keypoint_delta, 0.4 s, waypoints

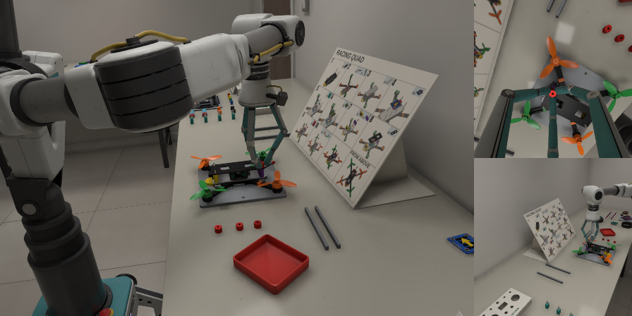R 30 369 758, 1 100 0, -99 1 -10, 10, tips 0 -11 199, 9 6 200, -10 6 200. Base. Camera 428, -3 42 91, 100 8 0

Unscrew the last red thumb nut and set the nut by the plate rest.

R499501500480499517524499485t500508497i490493496m511494496 B500500500
